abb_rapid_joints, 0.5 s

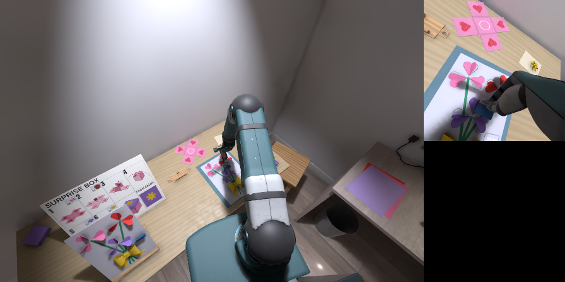R joints 11 65 93 18 -12, 530 -83 60, -53 -3 -85, 85 1 -53, 0, tips 15 41 124, 16 52 125, 6 44 63. Torso joints 818. Base. Camera 13 152 962, 61 -17 -78, -28 -96 0
MoveAbsJ [11.0,64.8,92.7,17.6,-12.2], vmax, fine, tool0;
g_MoveTo 0.0;
Set_thumb [15.0,41.2,124.2];
Set_index [16.5,52.5,125.4];
Set_middle [6.4,44.4,63.3];
Set_torso [817.9];
Set_base [0.0,0.0,0.0];

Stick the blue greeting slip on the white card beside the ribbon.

MoveAbsJ [20.1,63.6,97.1,15.4,-31.6], vmax, fine, tool0;
g_MoveTo 0.1;
Set_thumb [15.3,48.9,121.2];
Set_index [17.4,45.6,122.6];
